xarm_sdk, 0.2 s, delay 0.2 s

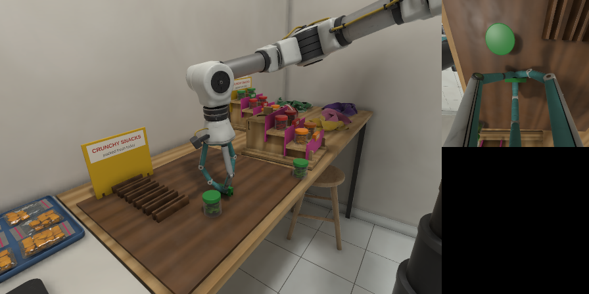R 473 52 30, 1 -5 -100, 90 -44 3, 6, tips 0 -7 197, 5 1 197, -14 8 200. Base. Camera 103 471 370, 62 -70 -36, -76 -64 -6
arm.set_servo_cartesian([473.3, 52.0, 29.8, 178.3, 2.6, 63.5])
arm.set_gripper_position(30)
arm.move_thumb(0.0, -7.0, 197.1)
arm.move_index(5.1, 1.3, 196.7)
arm.move_middle(-14.1, 7.6, 199.5)
base.move(0.0, 0.0, 0.0)

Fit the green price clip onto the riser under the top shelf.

arm.set_servo_cartesian([479.4, 7.9, 84.6, 178.4, 2.5, 52.9])
arm.set_gripper_position(16)
arm.move_thumb(0.0, 4.8, 193.2)
arm.move_index(-8.6, -5.0, 190.7)
arm.move_middle(7.5, -6.3, 190.3)
